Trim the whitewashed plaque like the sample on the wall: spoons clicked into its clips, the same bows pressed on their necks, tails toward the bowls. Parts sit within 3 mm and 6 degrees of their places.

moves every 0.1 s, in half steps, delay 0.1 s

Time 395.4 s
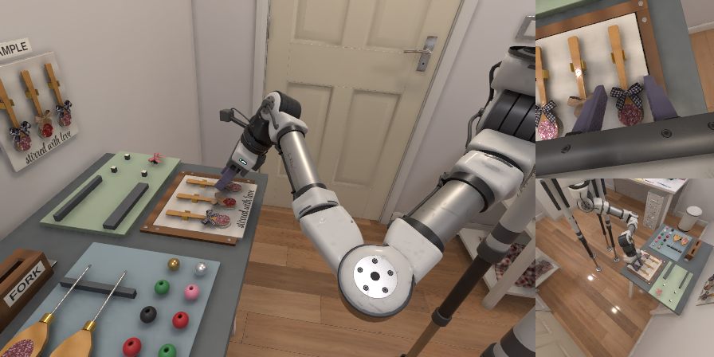C535 R475606404446584508515500599048e538585318

R507508537
R502514514
R499518501
R500516500
R500512500
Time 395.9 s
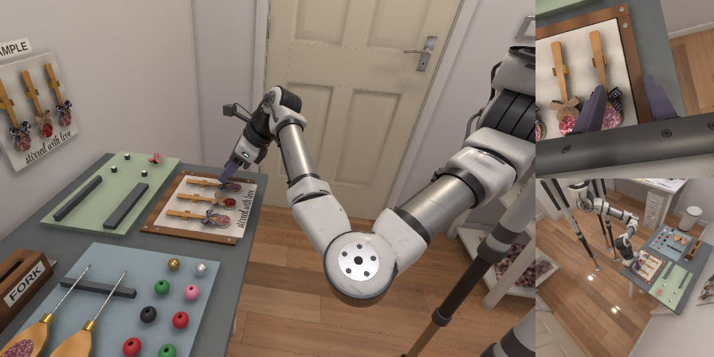C535 R476607411446584508515500599048e534585323

hold
hold
R500492497
R500468492e488470489
R501438477e486444472
R505420461500500500540
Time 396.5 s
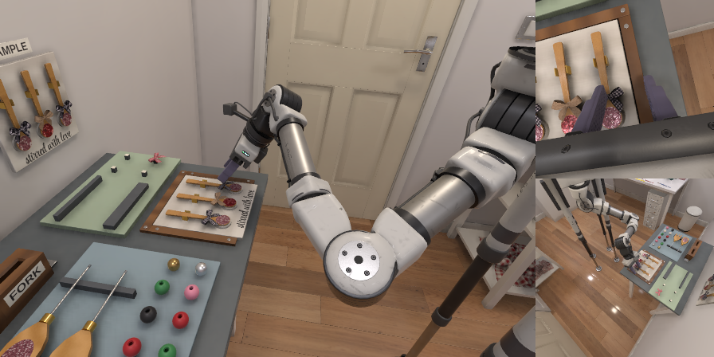C535 R476604410446584508515500599048e533583322

R507420442500500500540
R506430432500500500540
R505440431500500500540
R506448438500500500540e524462454
R505460458499500499538e516450458
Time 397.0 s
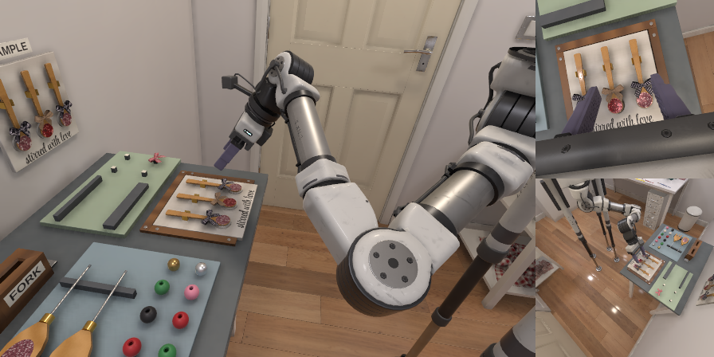C535 R477585396446584508515500599072e536572311

R501470475e507458475
R501484489e503482489
R500496497e502496496
hold
hold
